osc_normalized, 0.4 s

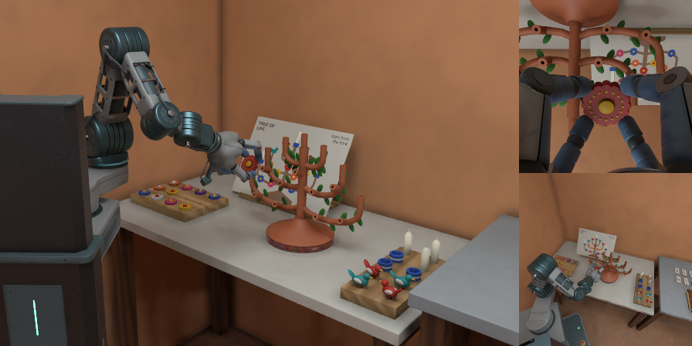R 233 -448 261, 64 -57 -52, 74 29 60, 49, tips 0 -33 157, 34 0 157, 0 35 157, -33 0 157. Base. Camera -1284 -445 712, 95 -2 -30, -2 -100 2

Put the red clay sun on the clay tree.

[-0.115, -0.403, 0.026, -0.093, -0.098, 0.000, 0.58, 0.000, 0.000, 0.000, -0.001, 0.006, 0.002, 0.006, -0.001, 0.002, -0.003, 0.006, 0.006, 0.000, 0.000, 0.000]
